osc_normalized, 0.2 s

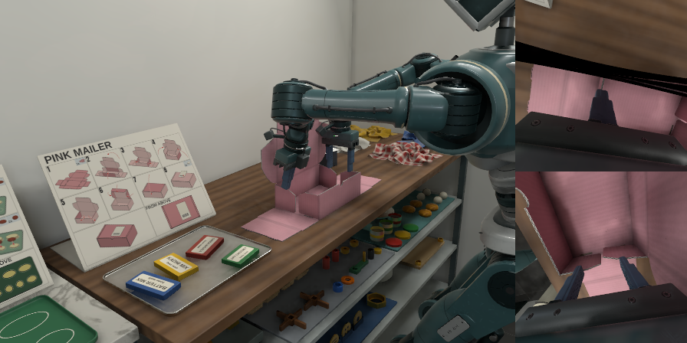R 502 -122 866, -1 0 -100, 100 0 -1, 65. L 540 117 867, 27 0 -96, -1 -100 0, 0. Base. Camera -241 1124 1340, 63 -71 -32, -76 -65 -4

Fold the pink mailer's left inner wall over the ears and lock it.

[0.000, 0.000, 0.000, 0.000, 0.000, 0.000, -0.21, -0.030, 0.161, 0.058, -0.006, 0.089, 0.009, 0.98, 0.000, 0.000, 0.000]
